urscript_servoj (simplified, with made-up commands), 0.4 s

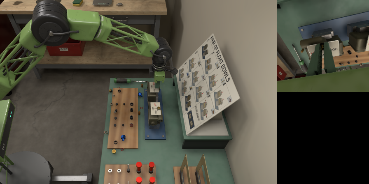R joints -3 45 75 -1 60 -169, 1000 41 1011, 0 -1 -100, -14 -99 1, 8. Torso joints 610. Base. Camera 741 -721 1866, 14 65 -75, 98 -20 1
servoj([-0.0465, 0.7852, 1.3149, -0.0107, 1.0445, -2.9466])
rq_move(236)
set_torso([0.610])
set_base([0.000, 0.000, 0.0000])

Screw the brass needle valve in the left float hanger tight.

servoj([-0.0473, 0.7865, 1.3124, -0.0103, 1.0477, -2.7540])
rq_move(255)
set_base([0.000, 0.000, 0.0005])
